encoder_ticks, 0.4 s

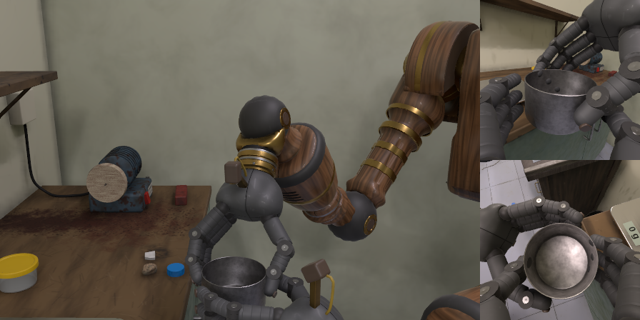R joints 37 5 100 -156 100 -109, 695 -192 903, 56 32 -77, 50 -87 0, 77, tips 0 -46 145, 23 45 147, 0 48 147, -23 45 147. L joints 50 -17 37 82 -73 -3, 699 -182 888, 7 -100 3, -100 -7 0, 94, tips 0 55 146, 23 -57 147, 0 -57 147, -23 -57 147. Torso joints 607. Camera 1079 216 1228, -67 -69 -28, -72 69 -1
2469,2106,3188,273,3188,804,77,0,-46,145,23,45,147,0,48,147,-23,45,147,2617,1859,2467,2981,1218,2017,94,0,55,146,23,-57,147,0,-57,147,-23,-57,147,607

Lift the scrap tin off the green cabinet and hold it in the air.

2472,2108,3185,282,3192,804,62,0,-29,143,23,36,147,0,37,147,-23,36,146,2617,1859,2467,2981,1218,2017,88,0,56,145,23,-54,147,0,-54,147,-23,-54,147,607
